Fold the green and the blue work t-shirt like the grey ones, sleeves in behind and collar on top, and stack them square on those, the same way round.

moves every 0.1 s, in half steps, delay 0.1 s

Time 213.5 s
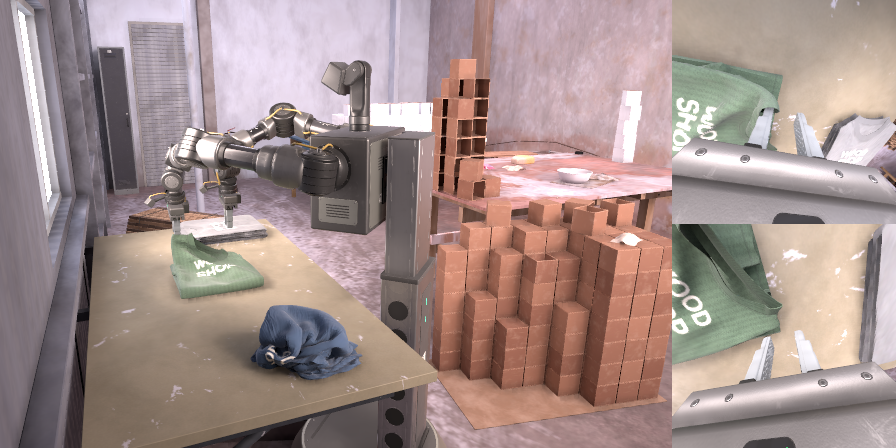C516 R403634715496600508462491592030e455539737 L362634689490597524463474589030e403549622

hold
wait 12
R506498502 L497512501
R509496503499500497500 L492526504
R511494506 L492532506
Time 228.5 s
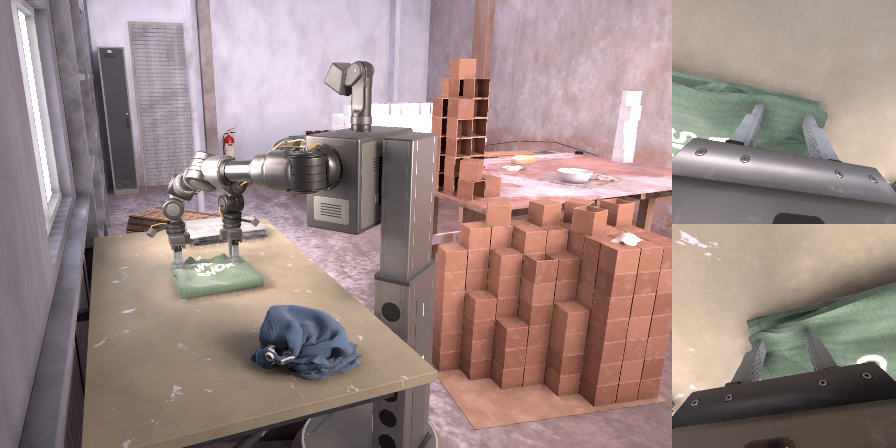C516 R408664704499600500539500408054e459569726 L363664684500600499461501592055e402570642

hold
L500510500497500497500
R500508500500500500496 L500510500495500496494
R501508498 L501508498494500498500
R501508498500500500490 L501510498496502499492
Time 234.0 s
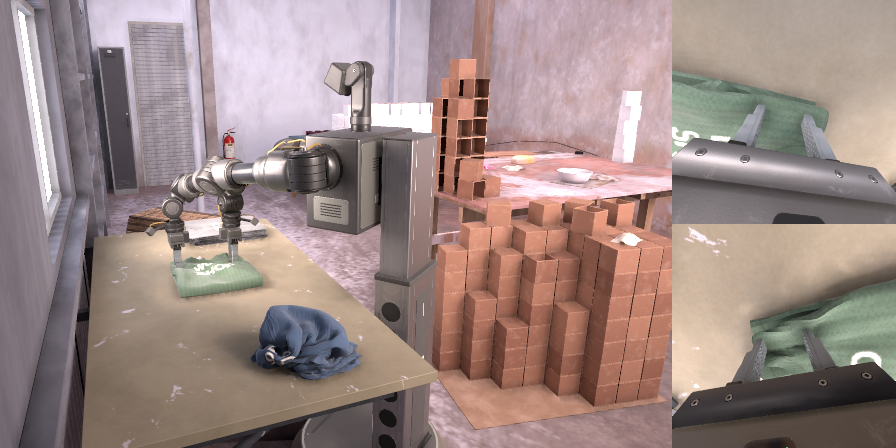C516 R407664706499600500539500408052e460569727 L362663686502600496462504592052e408574650

R499470502501500498500 L499474504504498501500
R500468500 L500470500
R501470498 L502468501504500501500
R502468501 L500468500503500503500
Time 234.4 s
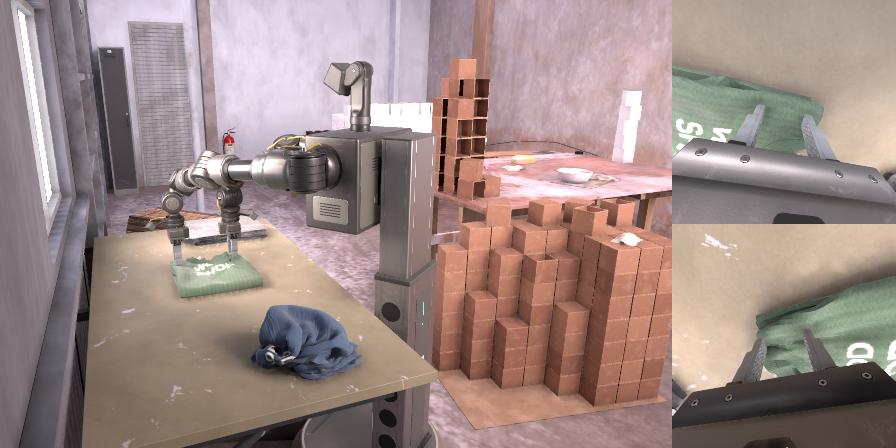C516 R407658706500600500539500408052e460565728 L362658687501600498461502592052e404567646

R504464501508500503500 L499468497507500504500
R506462502513500506500 L495462496515500505500
R509460499516500508500e502454501 L494458494519500506500
R509462497517500506500e499448489 L494460494517500506500
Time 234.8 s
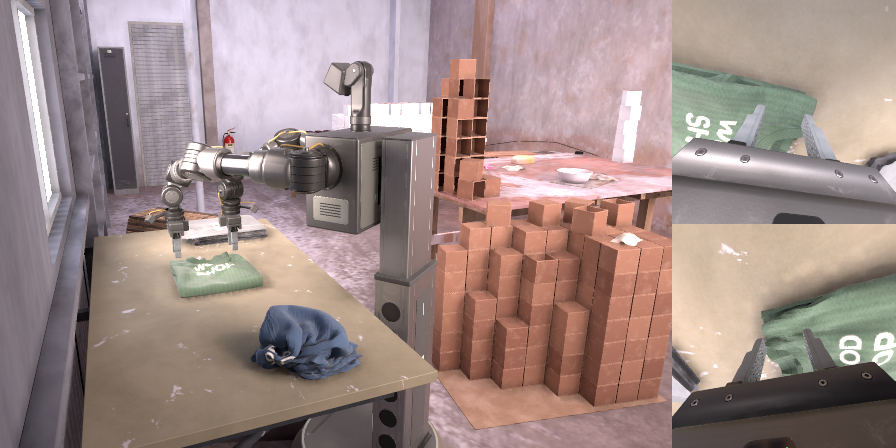C516 R408650707497600506539507408052e460557729 L361650687497600506461493592052e396559632

R507476498e498466487 L497476497509500503500
R501492503504500501500e499486496 L499492502504500501500
R501504504500500500500e500500500
R499502502e500502500
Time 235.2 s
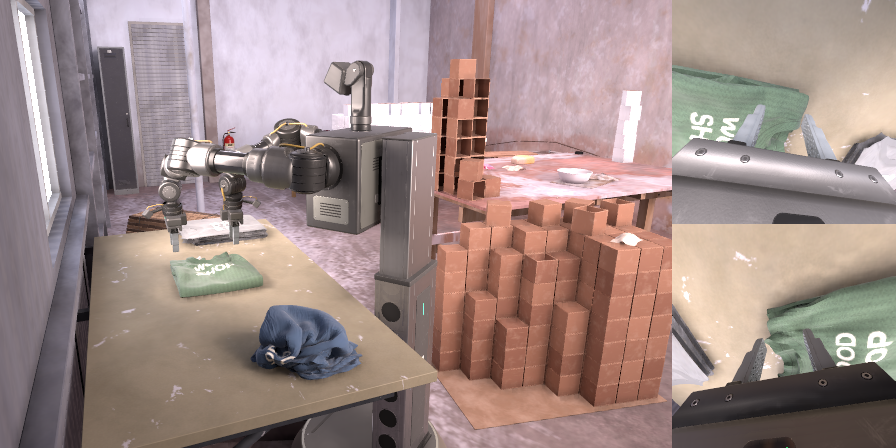C516 R409646707495599513538514409052e460553728 L361646686495599513461486591052e394557627

hold
hold
B500500501
B500500511
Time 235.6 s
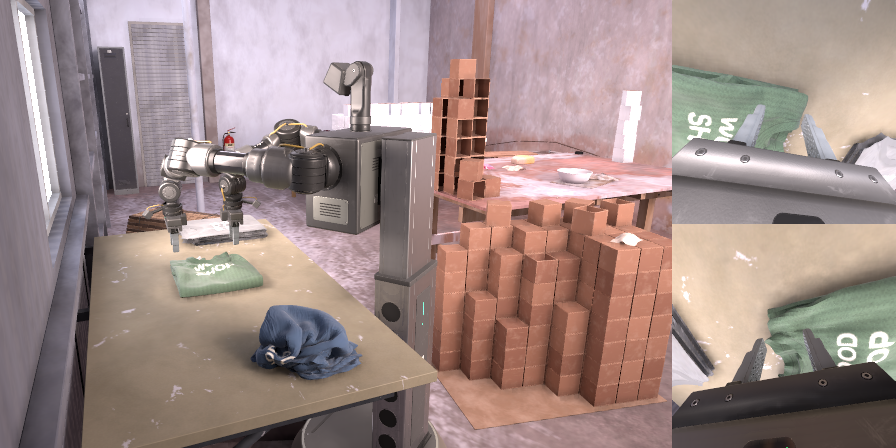C516 R409646706495599513538514409052e460553728 L361646686495599513461486591052e394557627

B500500528
L497500495 B500500545
R498500493 L497500491 B500500555
B500500556
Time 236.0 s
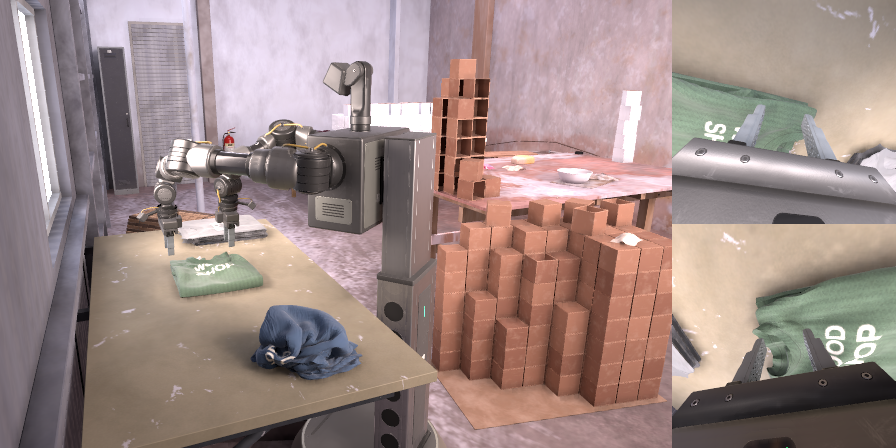C516 R403646695494599512547514413052e449553718 L357646669494599512453487587052e396557611

L503500499 B500500549
B500500534
L502498507 B500500515
R503500505 L501498509
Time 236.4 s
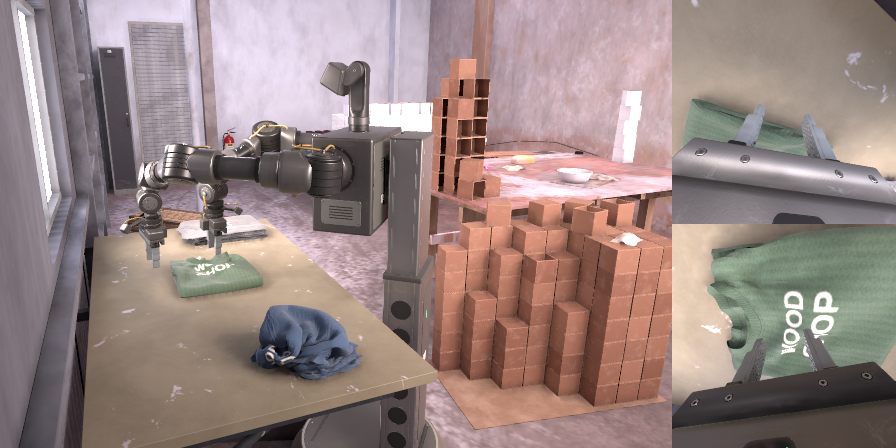C516 R397646676492599512558514420052e441553709 L354646645492599511442486580052e400557596

hold
hold
hold
hold
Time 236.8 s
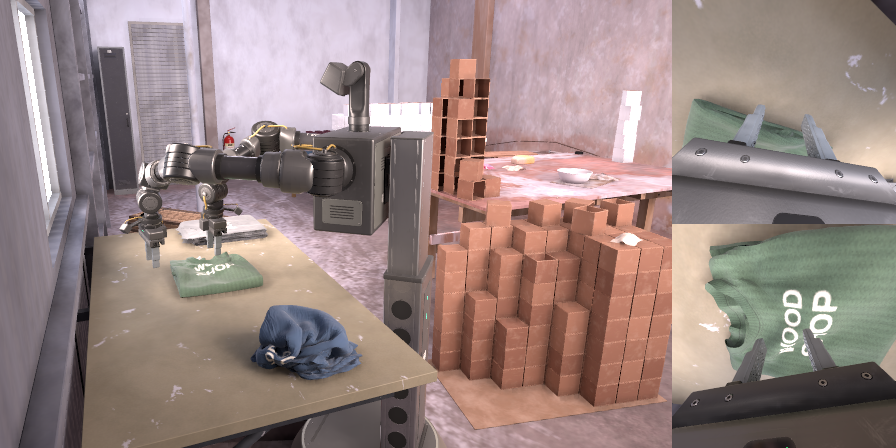C516 R397646677492599511558514420052e441553709 L354646647492599511442487580052e400557597

R505500510503492497500 L501500515499516504500
R511500523506484494500 L503498530499532510500
R514498528509480492500 L505498537498536512500
R515498526509480492500 L504498533498536512500
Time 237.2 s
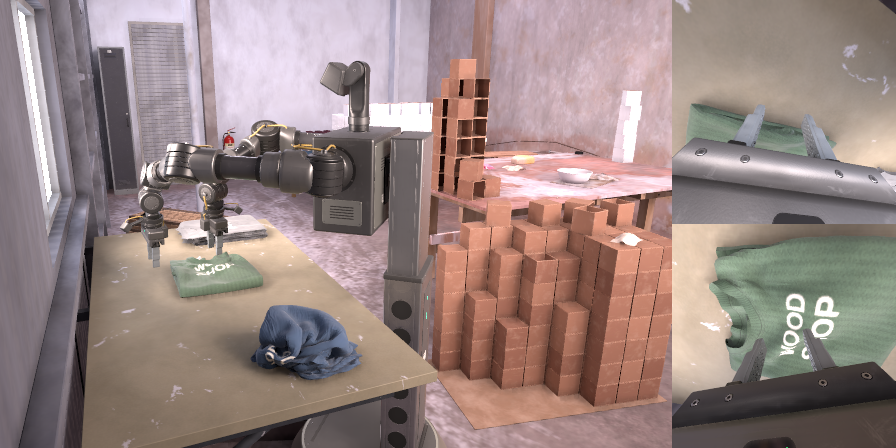C516 R398646680494599514565514425052e442552710 L355646651489599512455485588052e401556599

R513498523509480492500 L502498532498536512500
R513498525509480492500 L502500532498536512500
R513498525509482492500 L503500535499536510500
R512500527509482492500 L505498535499536510500
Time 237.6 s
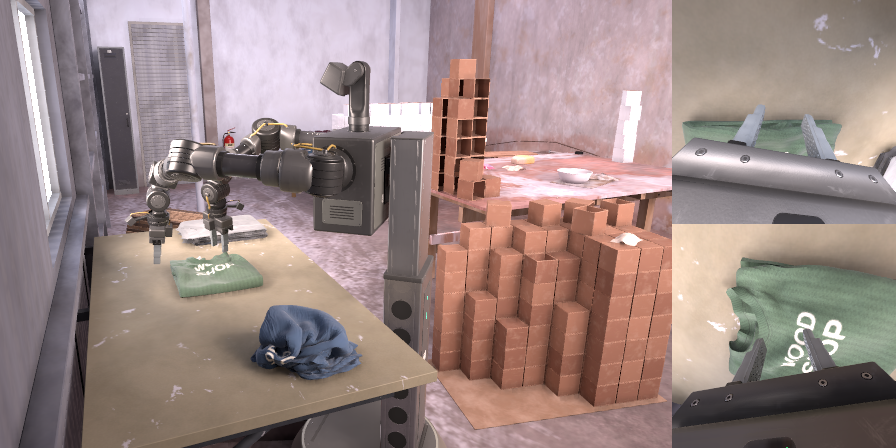C516 R401645686497598520576515437052e442550710 L355646658484598514482484597052e402555603

R513500525509480492500 L503498535500536513500
R513498525508480494500 L503498535500536513500
R513498525508480494500 L503498535498538512500
R513498525509482492500 L503498535498536512500
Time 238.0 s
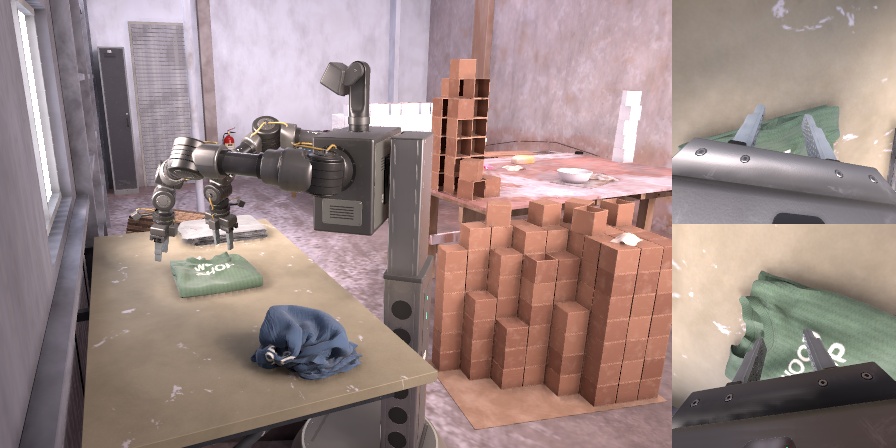C516 R404645691499597526585515450052e442548712 L356645666480596518511484598052e402554607

R513498525509482492500 L503498535498536512500
R513498523509480492500 L504500533499536510500
R510502522509474497500 L503502528503534509500
R508506521511470499500e503486503 L502506526508532507500
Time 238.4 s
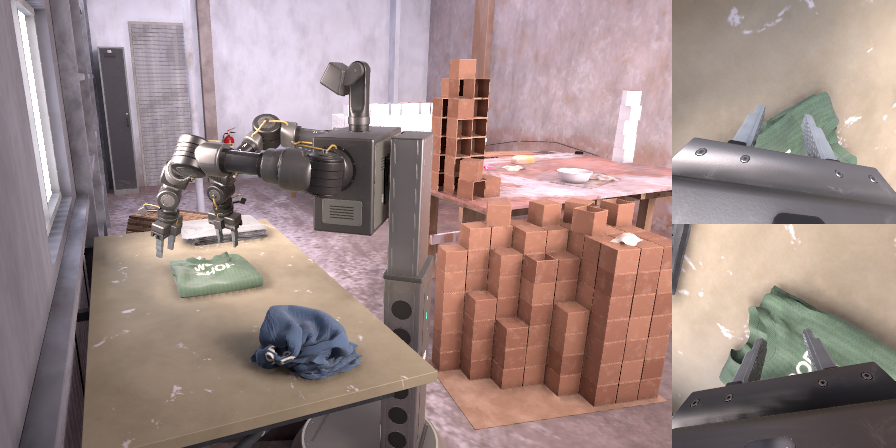C516 R406645697499595532593513465052e442547712 L357645673478595523539487591052e403553610

R508508521510468501500e502486501 L503508522509532505500
R506506521510468501500 L503508522509532505500
R506506521510468501500 L503506524508532507500
R508508521510468501500 L503506524508532507500
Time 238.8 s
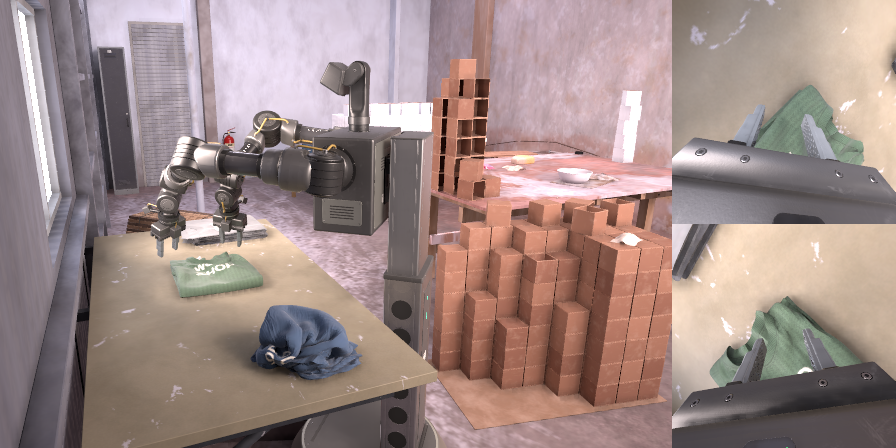C516 R408647702490592538598515489052e443544713 L357647678480592534561484578052e403556608

R506508521510468501500 L503506524509532505500
R506506521510468501500 L503508522509532505500
R506506519510468501500e502502520 L503508522508532507500
R506506519508468503500e501512528 L503506522508532507500
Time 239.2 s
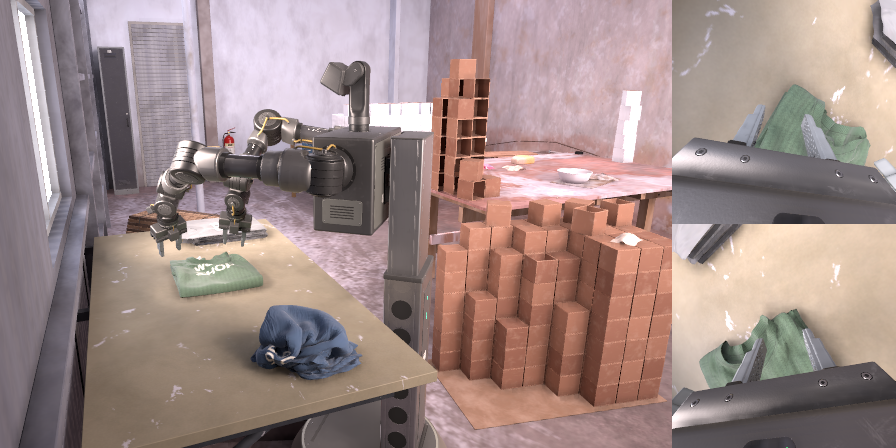C516 R409648706479589541598516515052e443544716 L358649683486589543579483560052e403559608

R506508519508468503500e503508524 L503506522509532505500e501528503
R506506519510470501500e501502515 L503506522509530505500e500532500
R505504510506482500500e501498504 L503504511505518504500e500520500
Re500500500
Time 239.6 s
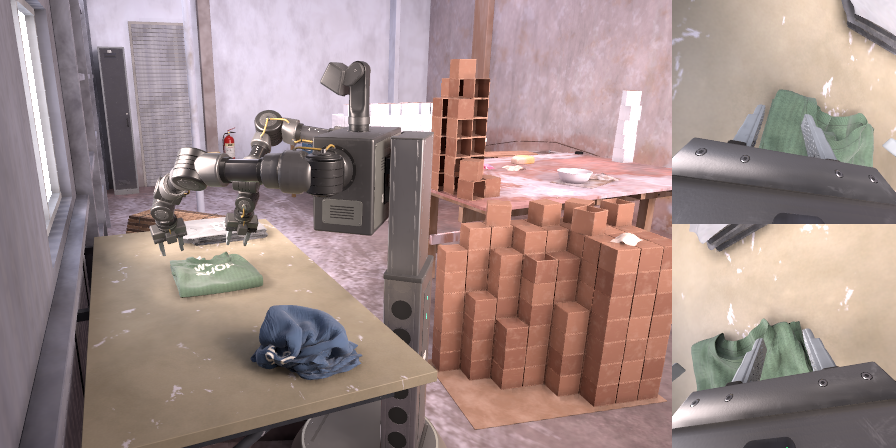C516 R410650710469586541591516538052e444545720 L358650688493586551591484539052e403564609

L500498500
L500500500500500500500
hold
R500502500 L500502500
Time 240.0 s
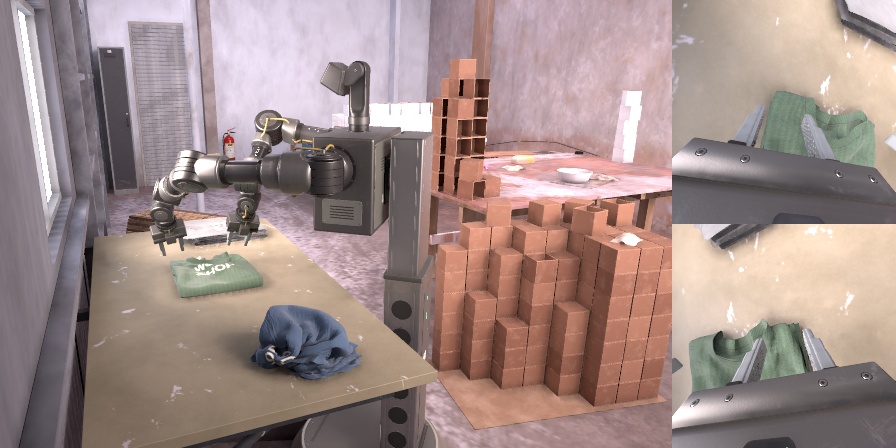C516 R411650710468586541591516538052e444545720 L358650688493586551591484538052e403564609

R500516500 L500516500
R499530502503500499500 L502530501
R497536501 L502538501499500502500
R497538501501498498500e496540505 L501538503
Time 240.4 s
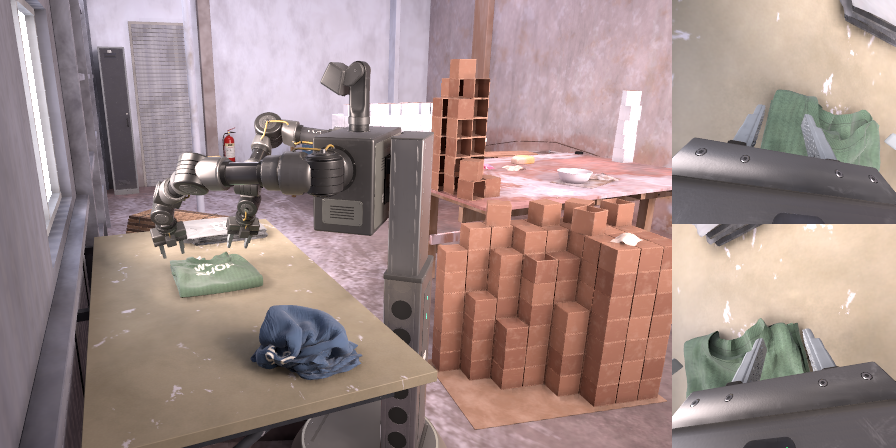C516 R410654710469585542591515538052e443550719 L359654688493586551591484538052e403568610

R500538500e498548514 L501536503499500502500
R501534503501500498500e497544508 L501532503499500502500
R501520503 L502520501
L501508498
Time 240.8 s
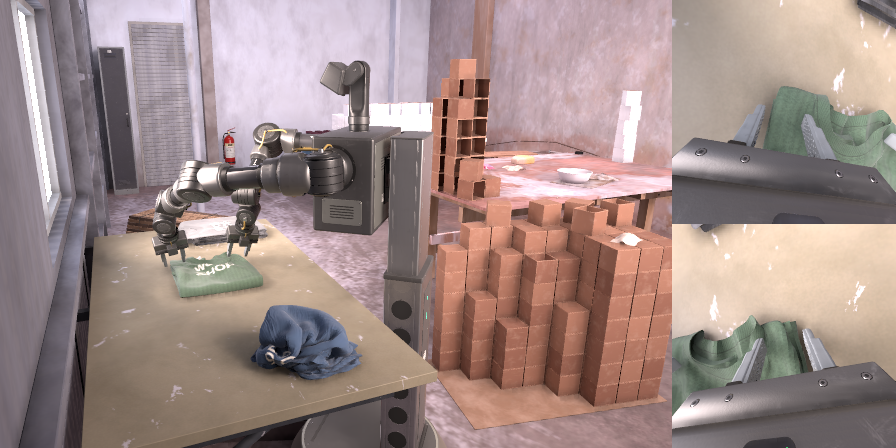C516 R410662711470586542591513539052e442558721 L359662689492586551591486538052e405573612

hold
hold
R500500500
hold
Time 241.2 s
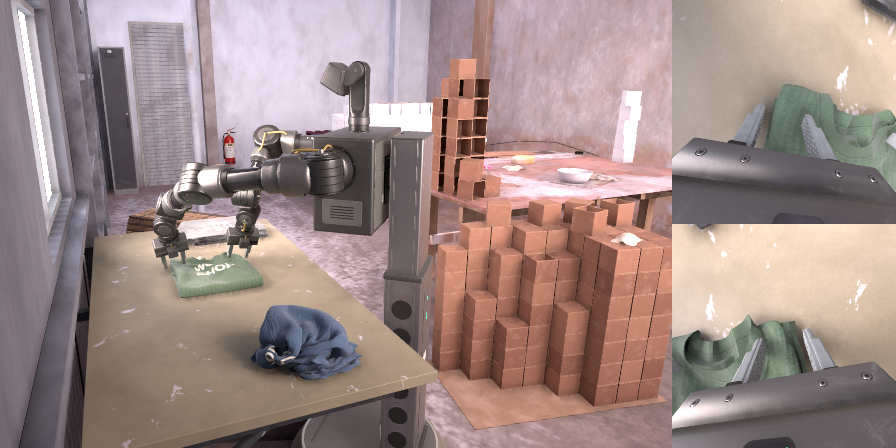C516 R410662711470586542591513539052e442558721 L359662689492586551591486538052e405573612

hold
R501500498
hold
hold
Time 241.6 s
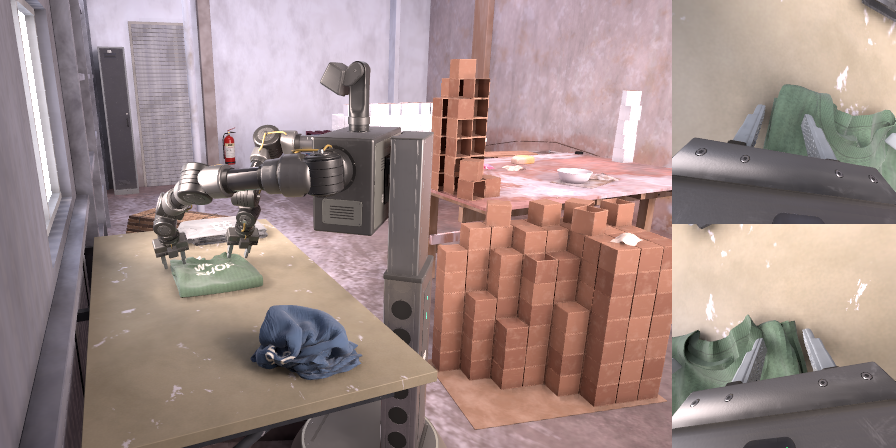C516 R410662710470586542591513539052e442558720 L359662689492586551591486538052e405573612

hold
R500502500 L500502500
R500504500 L500504500
R500504500 L502506501
R500504500 L502508501
R500506500 L500508500
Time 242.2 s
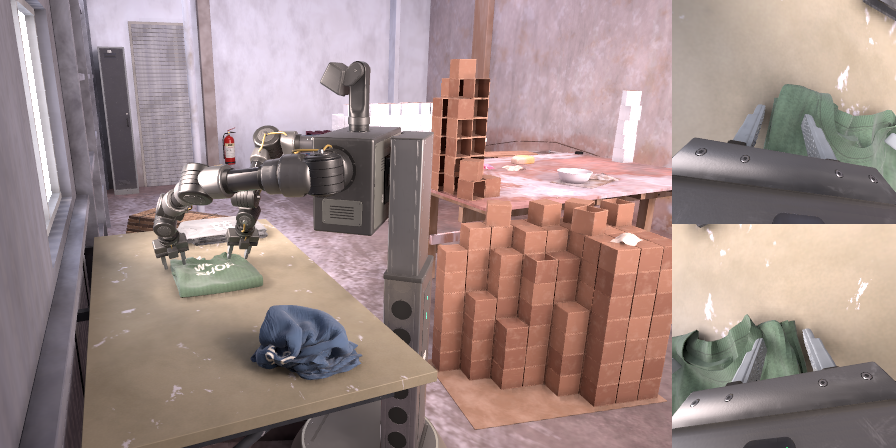C516 R410663710470586542591513539052e442559720 L359663689492586551591486538052e405574612

R500506500 L500508500
R500506500 L500508500
R500506500 L500508500
R500506500
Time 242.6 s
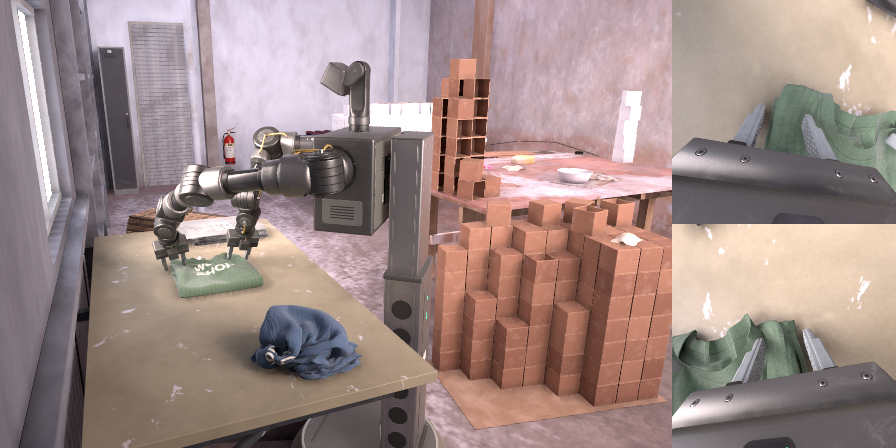C516 R410664710470586542591513539052e442560720 L359664689492586551591486538052e405575613

hold
hold
R500508500 L500510500
hold
R500506500 L500508500
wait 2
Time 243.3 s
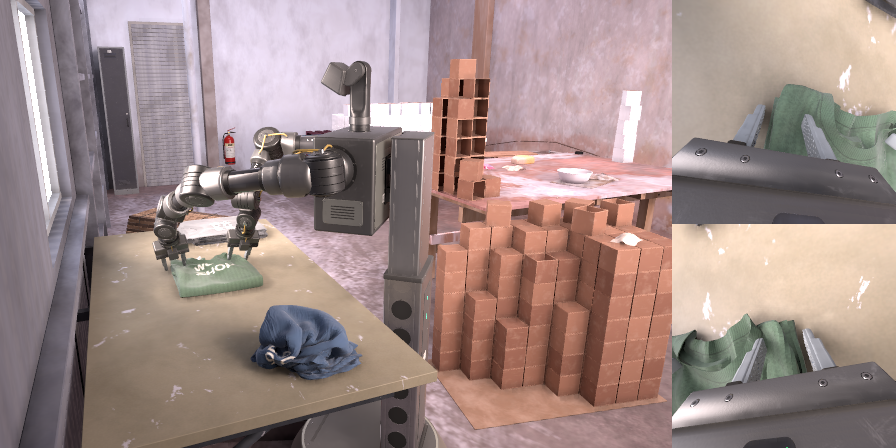C516 R410664710470585542591513539052e442560720 L359664689492585551591486538052e405575613

R498506499498500499495 L502508501498500499495
R496506499497502501500 L504508501
R494506498496502501490 L506508502499500497490
R492506497497500501500 L508508503499500496500
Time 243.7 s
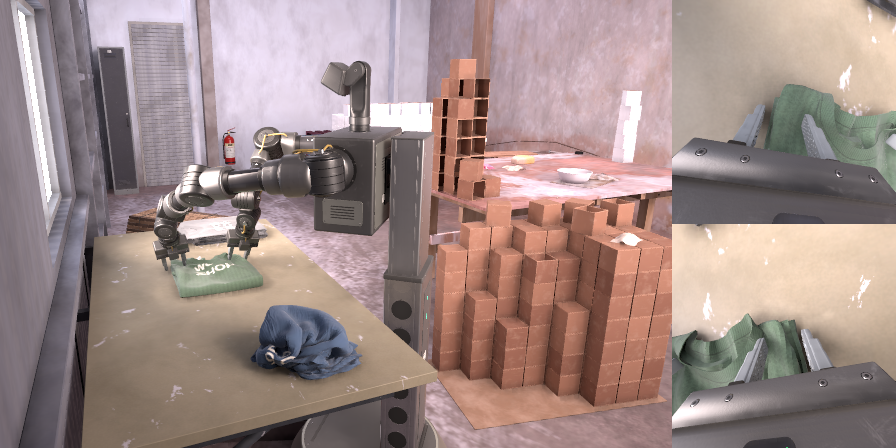C516 R410664710469586541591515538042e442560720 L360664689493586551591485538042e405575613

R494506498497500503494 L504508501499500496494
R494506498497500503500 L506508502501500496500
R494508498497500503495 L504508501501500496495
R492506497499500504500 L506508502499500496500
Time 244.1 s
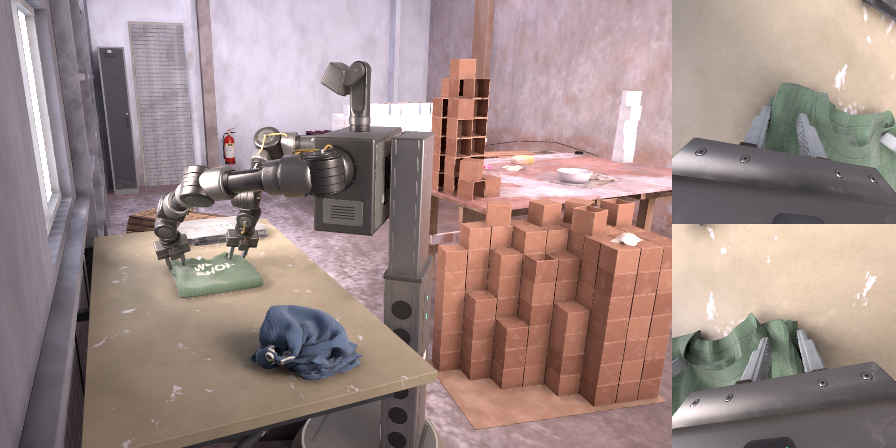C516 R409664710467585540591518538032e442560721 L361664690495585552591482538032e405576613

R494506498498500506495 L504508501500500494494
R492508497496500505500 L506508502502500494500
R494508498496500505494 L504510501503500492495
R492508497496500507500 L505510504503500491500
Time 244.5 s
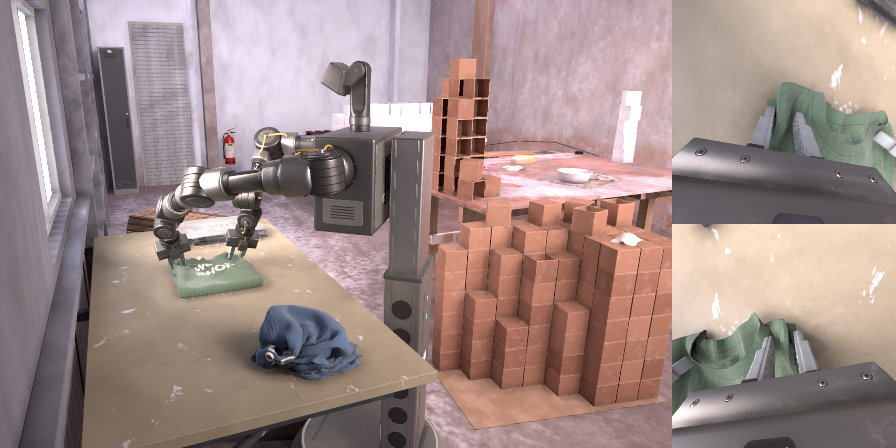C516 R407664709463584538590523537022e442560722 L362664690499584554590477538023e405577613

R494506500495500509495 L506510502501500490494
R492506499494500511500 L506510502502500488500
R494508500495500509494 L506510502503500491493
R492506497 L508508503
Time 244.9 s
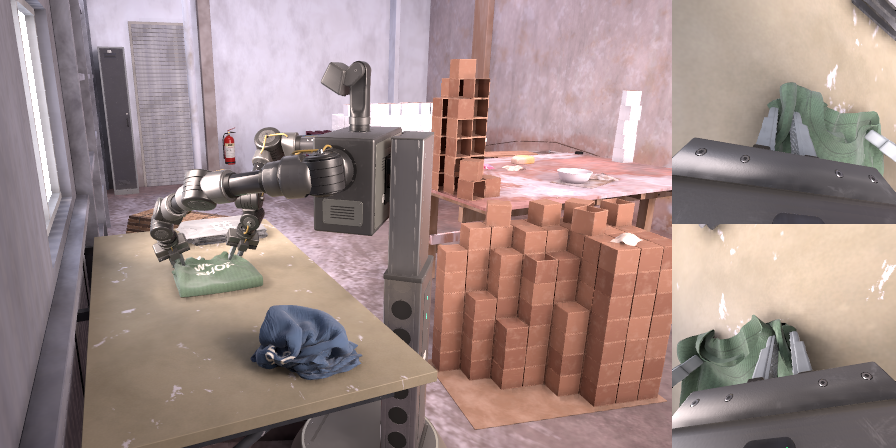C516 R406664709457583536588531536013e443561724 L362664690504582556588470537013e406579613

R494506498500500500495 L506510502499500497495
hold
L502510501
hold
R496508501498500499495 L502510501498500499495
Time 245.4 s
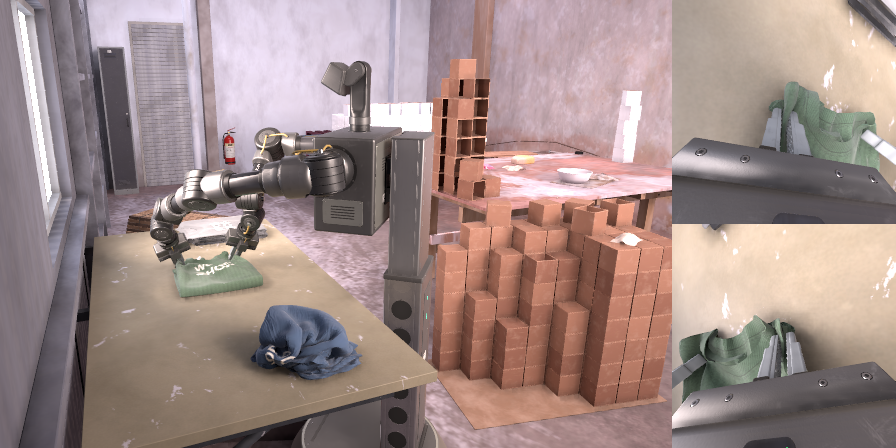C516 R406664708456582536588531536009e443561723 L363663691505582557588469537010e406578613

R496508501498500499495 L502510501498500499495
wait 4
L502510501
R498506499
hold
hold
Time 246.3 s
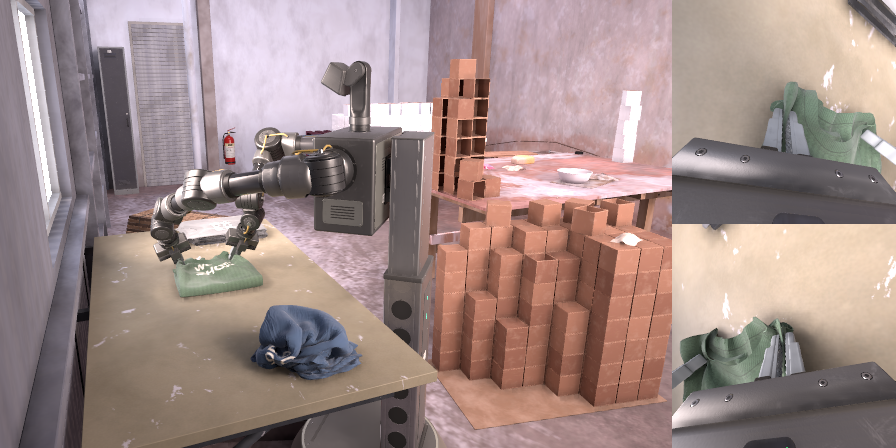C516 R406664708456582536588531536007e443561724 L363663691505583556588469537007e406578613

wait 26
R496496501 L504500501
R496484501501498498500e501494511 L504488501
R496478501 L502480501501502498500
R498476499 L502476501
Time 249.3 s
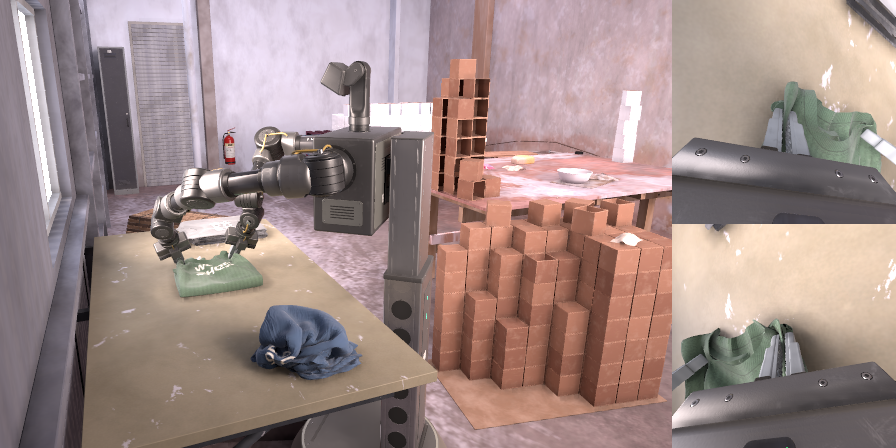C516 R405661708456583536588530537006e443559725 L363661691505583556588469537007e405576612

R501472498 L503474499
R501472496 L503472497
R501472496 L502472494
R501472496 L503472497
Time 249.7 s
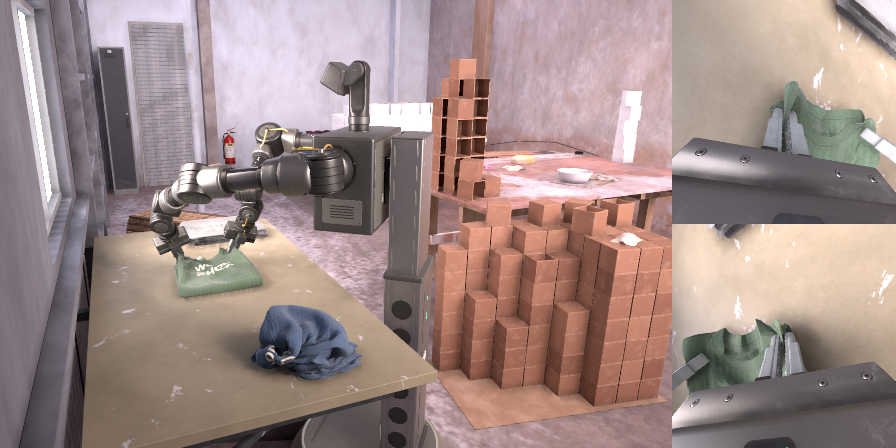C516 R405656708456583535588530537006e443554725 L364656690506582556588469536007e403571609

R501472496 L501472496
R504474495 L502472494
R504474495 L501472496
R501472496 L503472497
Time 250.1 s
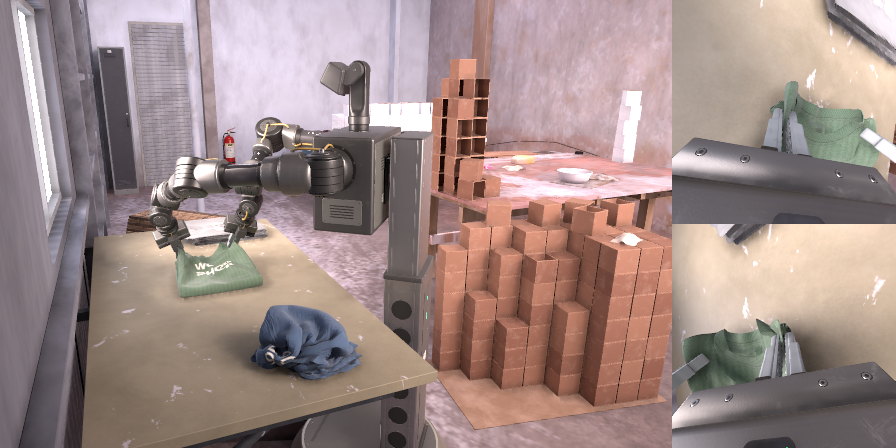C516 R406650707456583535588530537006e444550725 L364650689506582556588469536007e402566606

R501472496 L502472494
R503476497 L501474496
R503484499 L503484499
R500494500
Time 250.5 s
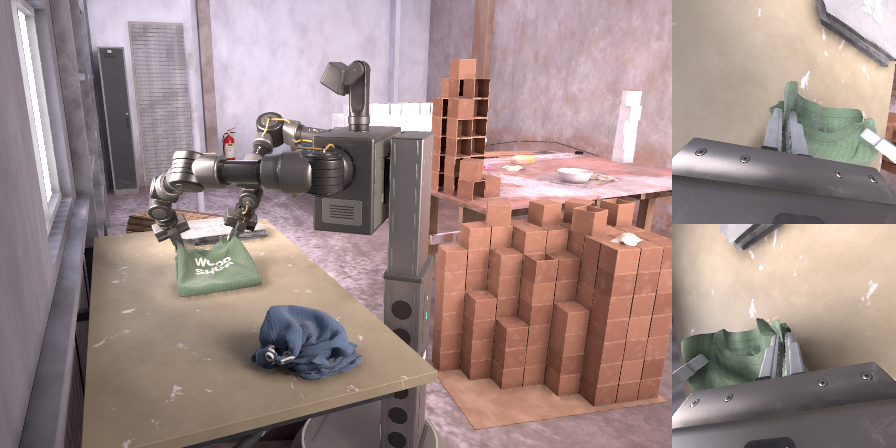C516 R406644706456583535588530537006e444546725 L365644689506582556588469536007e402562604

hold
hold
hold
hold
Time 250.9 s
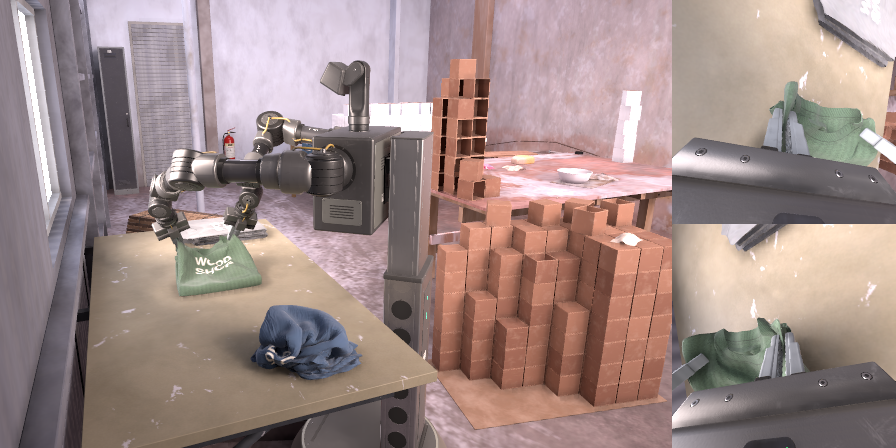C516 R406644706457583536588530537006e444546725 L365644689506582556588469536007e402562604

R503480492e502480488 L503480492
R507460485501500503500e504454474 L505458485502500501500
R510450482e507442466 L506448481
R509450480504500501500e507448471 L508448482502498501500
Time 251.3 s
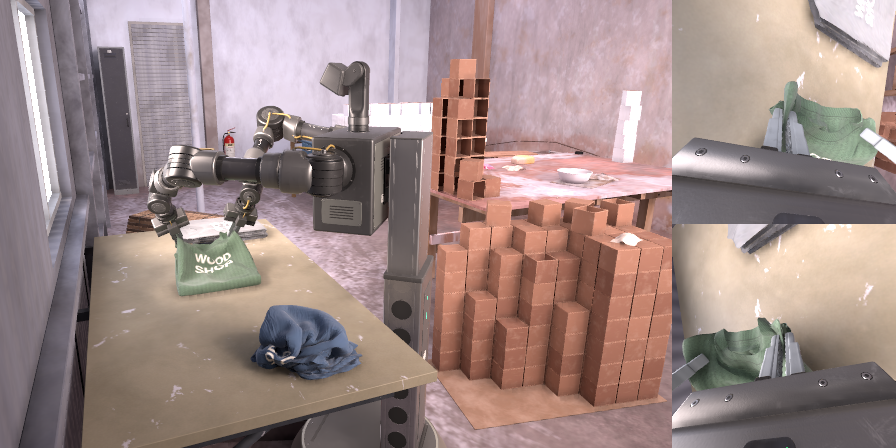C516 R407637704456582536587531537006e445538721 L365637686506582557588469536007e401557599

R508452484e508456475 L508452484502498501500
R507454485502502501500e511452472 L505454485502498501500
R507454485e515446467 L504452487502500501500
R508452484502500501500e516450470 L508452484502500501500
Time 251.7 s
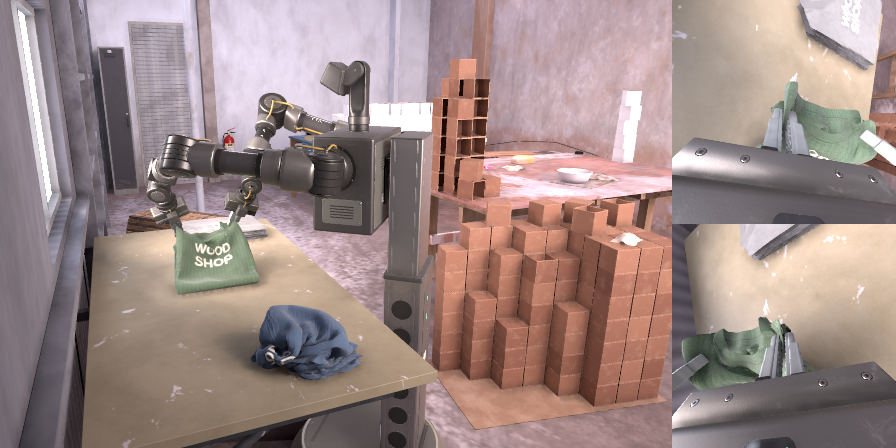C516 R408627700455581538588531537006e448527715 L367627683504581558588469537007e400550592

R511452480504500501500 L509450480
R511454478 L510454476502500501500
R509454478502502501500 L509454478502500501500
R508454475e521458467 L509454478502500501500
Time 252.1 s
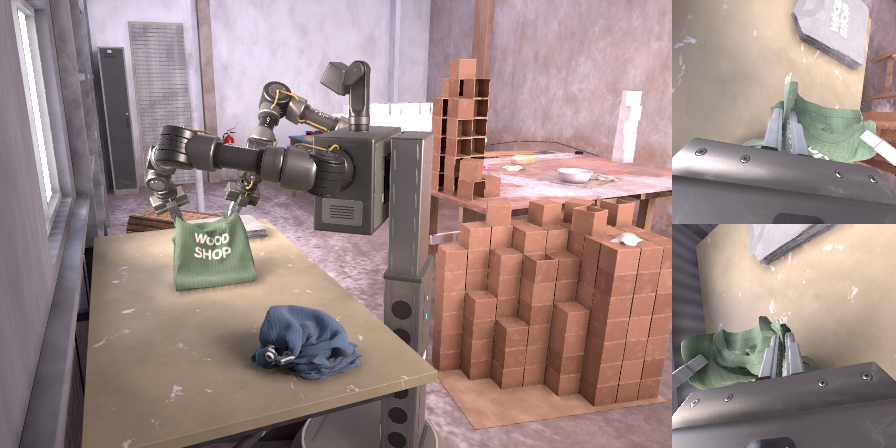C516 R411616696455580540588531537006e451519710 L369616678503580559588469537007e401543585

R510454476502500501500e528448459 L510454476502498501500
R512454477e528454465 L511454474502498501500
R510454476502500501500 L512454477502500501500
R510456476502502501500 L511454478502500501500
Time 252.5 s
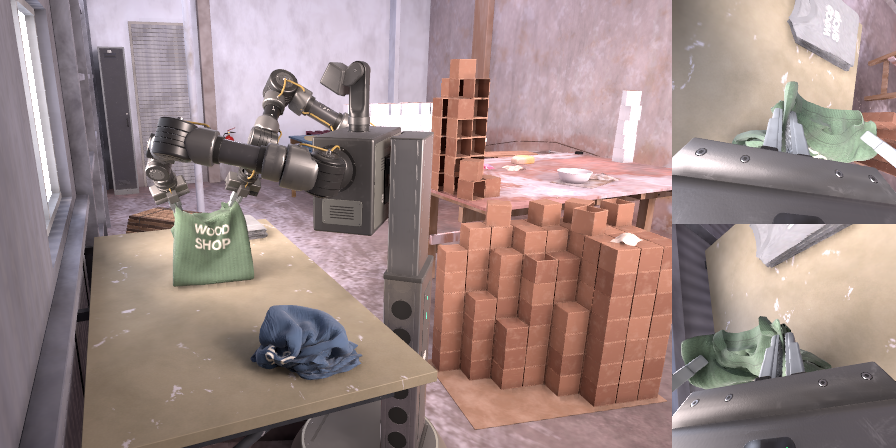C516 R413606690455579541588531537006e457509703 L371606672502579561588469537007e402537577

R509458478e526464471 L509456480502500501500
R509458480501500503500e535458465 L508460477
R509458478e532464468 L509460478503500499500
R511460478502500501500e523474480 L511460478
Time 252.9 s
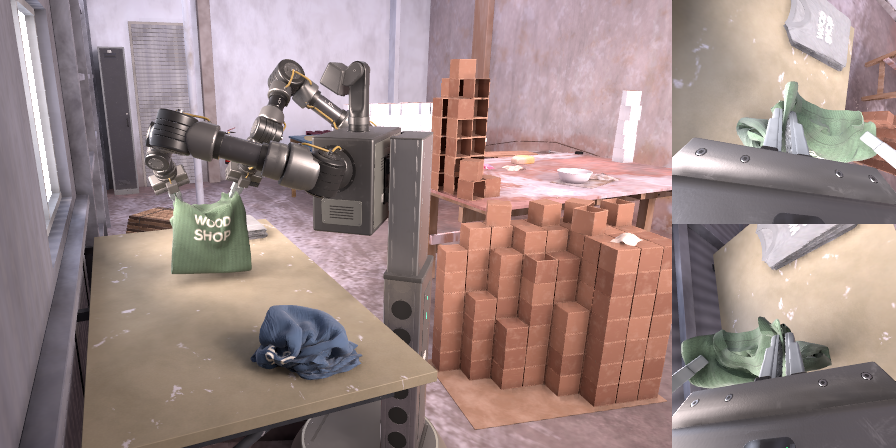C516 R415597685454578542587531537006e463501696 L373597668502578562588469537007e404532570

R509460480502502501500e513486492 L509458480502500501500
R506460481502502501500e507494498 L509460480502500501500
R507460479502500501500e510490495 L509460480502500501500
R509460480e511490493 L509460480502498501500
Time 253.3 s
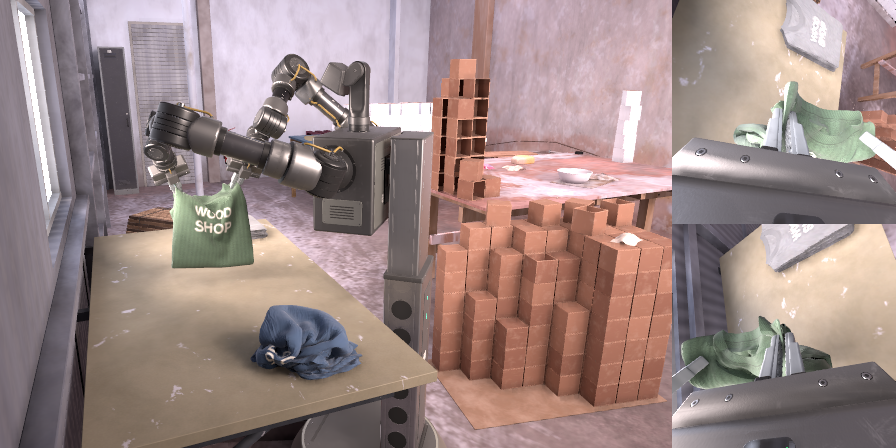C516 R417588681454577544588531537006e466498695 L375588663501577563588469537007e407528564

R510460482502500501500e510488495 L508458482
R509460484e508490501 L508460484500500500500
R506460487e511490499 L506462487
R504462489 L506462487
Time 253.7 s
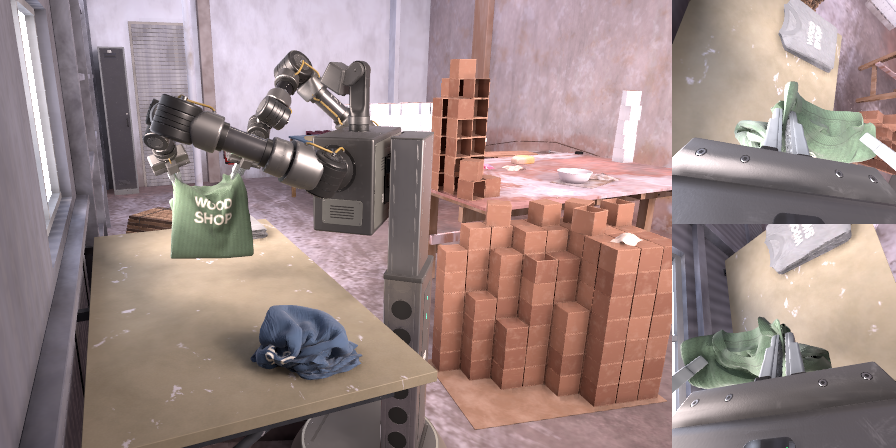C516 R418580677454577544588531537006e468495695 L376580660500577564588469537007e410524560

R504462487 L506462487
R507464485 L506464487
R505478491 L505478491
hold
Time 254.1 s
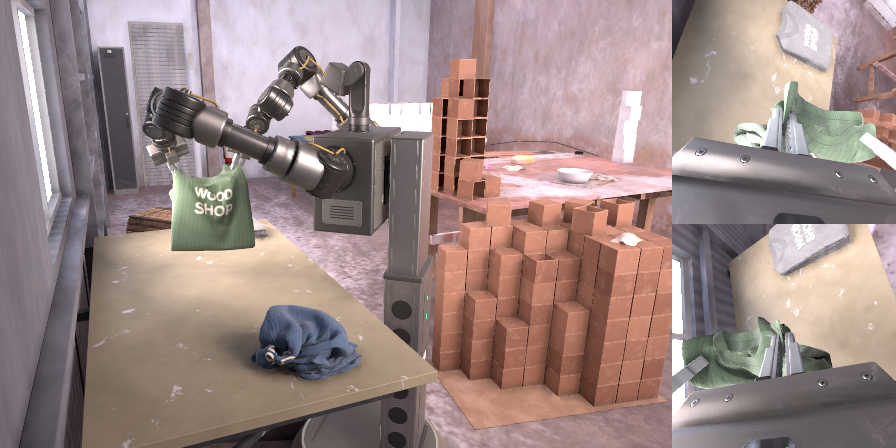C516 R420573675454577544588531537006e472492694 L378573657500577564588469537007e412520558

hold
hold
hold
hold
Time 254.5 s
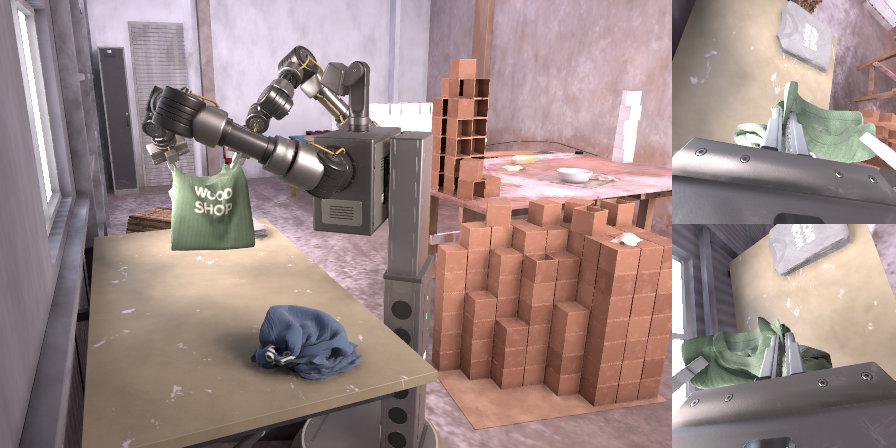C516 R419573675454577544588531537006e472492694 L377573657500577564588469537007e412520558

R503498499 L503498499
R503498499 L503498499
hold
hold
